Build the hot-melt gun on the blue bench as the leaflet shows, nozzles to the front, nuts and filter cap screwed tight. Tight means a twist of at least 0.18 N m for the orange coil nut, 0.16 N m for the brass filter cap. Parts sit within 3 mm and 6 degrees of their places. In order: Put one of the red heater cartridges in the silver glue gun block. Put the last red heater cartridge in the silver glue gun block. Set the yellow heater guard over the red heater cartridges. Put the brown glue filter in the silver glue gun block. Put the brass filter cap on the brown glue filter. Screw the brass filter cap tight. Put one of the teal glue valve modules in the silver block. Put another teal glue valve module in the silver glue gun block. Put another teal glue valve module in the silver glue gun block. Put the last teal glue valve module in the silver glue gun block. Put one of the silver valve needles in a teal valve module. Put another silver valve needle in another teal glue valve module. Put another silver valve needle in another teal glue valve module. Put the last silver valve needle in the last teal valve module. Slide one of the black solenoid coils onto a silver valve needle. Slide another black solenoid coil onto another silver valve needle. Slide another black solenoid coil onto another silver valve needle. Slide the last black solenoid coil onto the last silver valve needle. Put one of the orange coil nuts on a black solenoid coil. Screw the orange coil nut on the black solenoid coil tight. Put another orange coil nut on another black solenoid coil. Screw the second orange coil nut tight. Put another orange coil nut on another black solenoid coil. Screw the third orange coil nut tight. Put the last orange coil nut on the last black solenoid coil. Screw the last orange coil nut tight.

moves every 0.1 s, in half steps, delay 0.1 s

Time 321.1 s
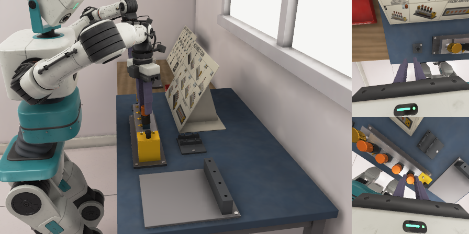C525 R475623520500600500552501415027e459546447 L453615622500600500523500403021e401569673

R500502500500602500500e486474509
R500502500500602500500
R500502500500602500500
R500502500500600500500e483472512
R500502500500594500500
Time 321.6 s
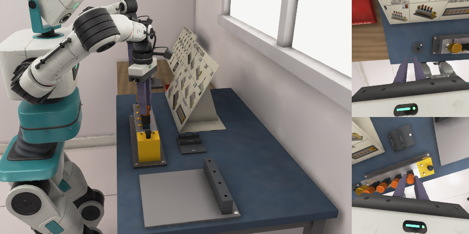C525 R475623520500600500458500409027e456539449 L453616622500600500523500403021e401569673

R500502500499582498500
R500502500500556500500
R500502500500526500500
hold
hold
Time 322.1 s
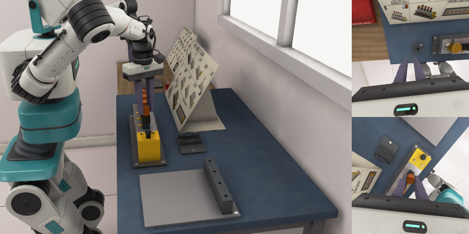C525 R475623520500600500418500443027e453534452 L453616622500600500523500403021e401569673

R500502500500498500514
R500502500500498500509
hold
hold
hold
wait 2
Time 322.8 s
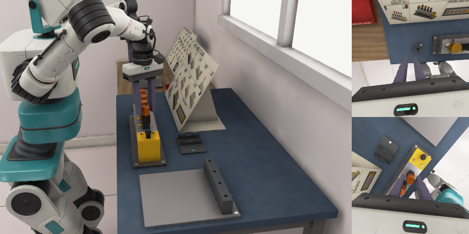C525 R474623520500600500418500443041e453534452 L453616622500600500523500403021e401569673

R502498499500500500505
R502498499500496500500
R500500500500470500500
R500500500500440500500e508512493
R500502500500418500500
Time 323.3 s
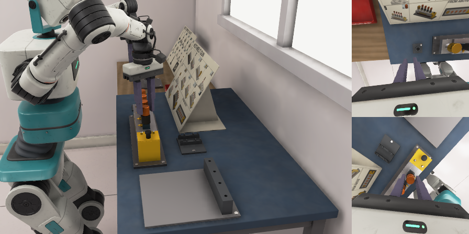C525 R475623520500600500424500435036e453535451 L453616622500600500523500403021e401569673

R500500500500404500500
R499500498498400501500e514526491
R500500500500400500500
R499500503500400500500e513522494
R500500500500398500500
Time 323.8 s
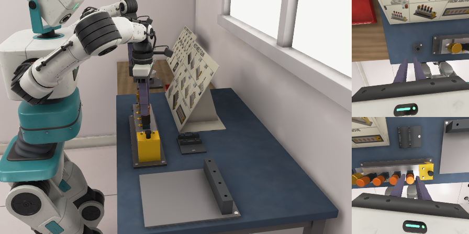C525 R475623520500600500503500400036e457542448 L453616622500600500523500403021e401569673

R500502500498398501500
R500502500499400498500e509520497
R500500500500400500500
R500498500500398500500
R500500500500398500500e509518497
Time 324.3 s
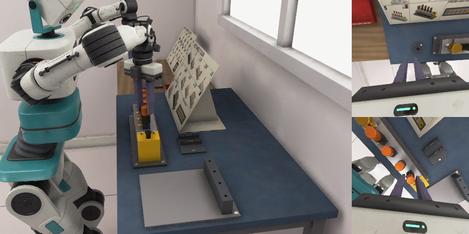C525 R474623520500600500585500447036e460548447 L453616622500600500523500403021e401569673

R500502500498400501500
R500500500499400498500
R500500500500398500500e506516498
R500500500500398500500
R500500500500400500500
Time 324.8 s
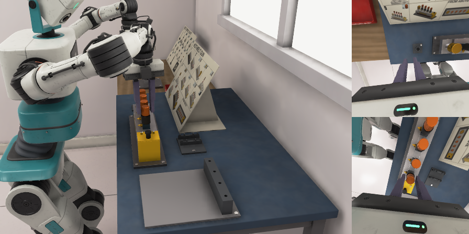C525 R475623520500600500591500541036e463554446 L453616622500600500523500403021e401569673

R500500500500400500500e506516500
R500500500500400500500
R500500500499398498500
R500502500499398498500e506516498
R500500500500400500500
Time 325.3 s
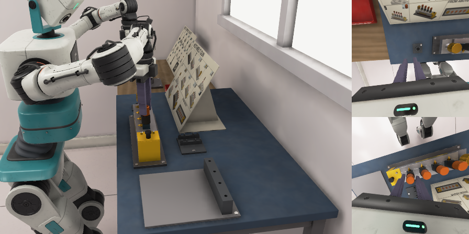C525 R475623520500600500518500598036e465559446 L453616622500600500523500403021e401569673

R500500500500402500500e504512501
R502500499498412501500
R500500500498428501500
R500500500500458500500
hold
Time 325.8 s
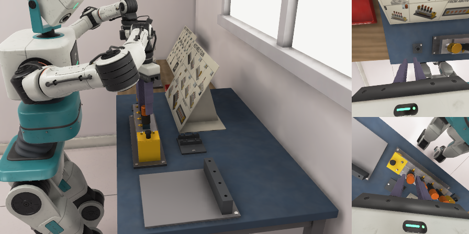C525 R475623520500600499437500577036e467563446 L453616622500600500523500403021e401569673

hold
R500500500500502500464
hold
hold
hold
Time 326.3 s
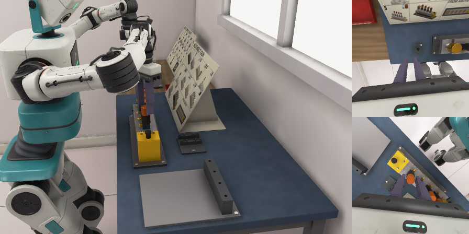C525 R475623520500600500432500574036e466563446 L453616622500600500523500403021e401569673

hold
hold
R500500500500504500500
R500500500500530500500
R500500500500560500500e496486499
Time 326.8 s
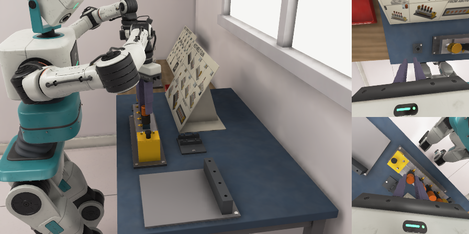C525 R475623520500600500433500575027e466563446 L453616622500600500523500403021e401569673

R500500500500582500500
R500502500500594500500
R500502500502600499500e491480499
R500500500502602499500
R500500500500602500500
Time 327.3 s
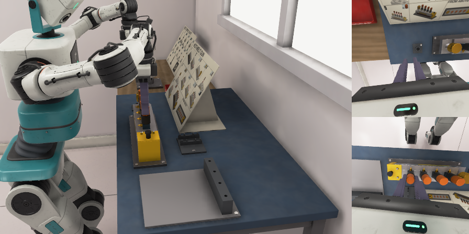C525 R475623520500600500505500600027e465559446 L453616622500600500523500403021e401569673

R500500500500600500500
R500500500500600500500e492480501
R500500500500602500500
R500500500500602500500
R500500500500600500500e491476503
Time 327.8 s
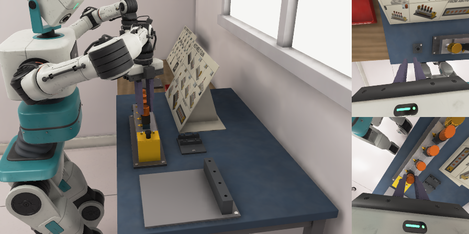C525 R474623520499600500586500551027e463555446 L453616622500600500523500403021e401569673

R500500500499600498500
R500502500499602498500
R502502499500602500500e491480503
R502502499500600500500
R500502500499600498500
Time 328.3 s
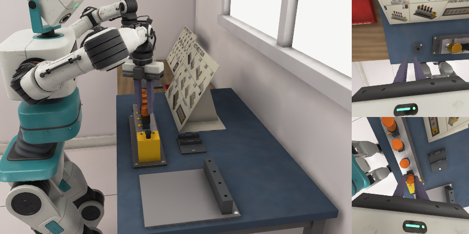C525 R474623520499600500591501458027e461549447 L453616622500600500523500403021e401569673

R500502500499602498500e489476506
R502502499500602500500
R502502499500602500500e487476506
R500502500499600498500
R500502500499600498500
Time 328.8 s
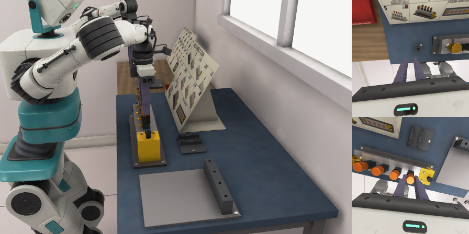C525 R475623520499600500515500401027e458543448 L453616622500600500523500403021e401569673

R502502499500602500500e484472509
R502502499500600500500
R500502500499588498500
R499502498499570498500
R499502498500540500500
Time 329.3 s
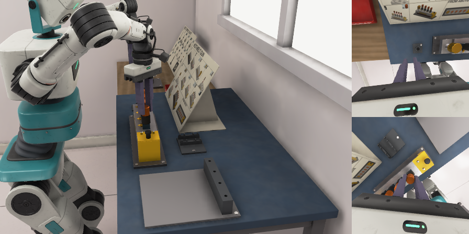C525 R475623520500600500430500429027e454536451 L453616622500600500523500403021e401569673

R500502500500514500500e496490506
hold
hold
R500502500500498500514
R500502500500498500509
